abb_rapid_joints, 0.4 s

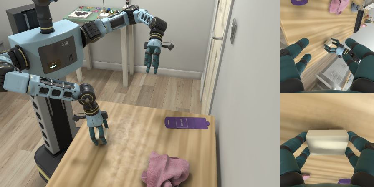R joints 113 28 -124 96 106 -57 -75, 513 -91 35, 12 12 -99, -69 72 0, 71, tips 19 -43 131, 19 44 131, -19 44 132, -19 -43 131. L joints 135 76 -125 106 -46 54 -42, 513 233 233, 39 -69 -62, 31 -53 79, 69, tips 19 43 131, 19 -43 131, -19 -43 131, -19 43 132. Torso joints 593. Base. Camera 1162 -547 815, -55 60 -59, 74 68 0
T_ROB_R: MoveAbsJ [112.7,28.0,-123.7,95.7,106.5,-57.1,-74.9], vmax, fine, tool0;
T_ROB_R: g_MoveTo 70.5;
T_ROB_R: Set_thumb [18.6,-42.9,130.9];
T_ROB_R: Set_index [18.6,43.8,131.5];
T_ROB_R: Set_middle [-18.6,43.7,131.5];
T_ROB_R: Set_ring [-18.6,-43.2,131.4];
T_ROB_L: MoveAbsJ [134.9,76.3,-124.5,106.0,-45.9,54.0,-42.0], vmax, fine, tool0;
T_ROB_L: g_MoveTo 69.2;
T_ROB_L: Set_thumb [18.6,42.5,131.4];
T_ROB_L: Set_index [18.6,-42.9,131.1];
T_ROB_L: Set_middle [-18.6,-42.9,131.1];
T_ROB_L: Set_ring [-18.6,42.6,131.5];
Set_torso [592.6];
Set_base [0.0,0.0,0.0];

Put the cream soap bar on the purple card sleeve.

T_ROB_R: MoveAbsJ [120.6,29.1,-118.7,94.0,114.1,-66.5,-75.6], vmax, fine, tool0;
T_ROB_R: g_MoveTo 55.8;
T_ROB_R: Set_thumb [18.6,-30.9,130.1];
T_ROB_R: Set_index [18.6,24.3,130.3];
T_ROB_R: Set_middle [-18.6,24.2,130.3];
T_ROB_R: Set_ring [-18.6,-25.4,130.3];
T_ROB_L: MoveAbsJ [134.8,76.4,-124.6,106.1,-46.0,53.9,-42.1], vmax, fine, tool0;
T_ROB_L: g_MoveTo 69.7;
T_ROB_L: Set_thumb [18.6,42.7,131.3];
T_ROB_L: Set_index [18.6,-43.0,131.3];
T_ROB_L: Set_middle [-18.6,-43.0,131.3];
T_ROB_L: Set_ring [-18.6,43.0,131.5];
Set_torso [593.5];
Set_base [-0.2,0.1,0.0];
